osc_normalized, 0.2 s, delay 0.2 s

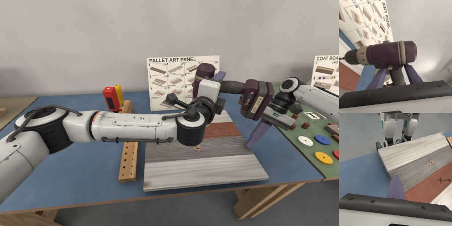R 503 -333 52, -29 41 -87, 48 85 24, 0. L 582 -173 290, 87 -50 -5, 5 -2 100, 59. Base. Head 0 40. Camera 156 0 516, 77 0 -64, 0 -100 0

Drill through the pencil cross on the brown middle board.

[0.000, 0.000, 0.000, 0.000, 0.000, 0.000, 1.00, 0.000, 0.000, 0.000, 0.000, 0.000, 0.000, 0.23, 0.000, 0.000, 0.000, 0.000, 0.000]
